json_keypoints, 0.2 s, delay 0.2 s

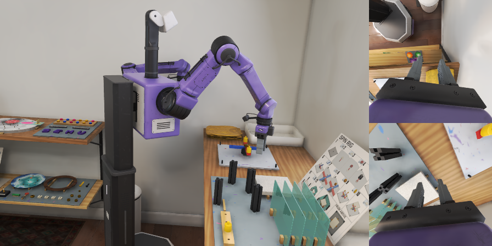R 448 -354 152, 1 0 -100, 80 60 1, 36. L 389 346 230, 0 0 -100, 71 70 0, 40. Base. Camera -494 -1383 666, 45 85 -29, 89 -45 5
{"right": {"points": [446.8, -354.4, 271.9, 425.1, -371.0, 151.7, 470.2, -337.5, 152.1]}, "left": {"points": [388.9, 345.7, 350.4, 410.5, 366.8, 230.4, 367.6, 324.5, 230.3]}, "base": [0.0, 0.0, 0.000]}

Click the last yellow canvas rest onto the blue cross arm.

{"right": {"points": [362.3, -446.9, 271.5, 339.4, -464.2, 151.7, 384.2, -430.3, 151.4]}, "left": {"points": [388.7, 345.7, 350.4, 410.4, 367.0, 230.4, 367.5, 324.7, 230.3]}}
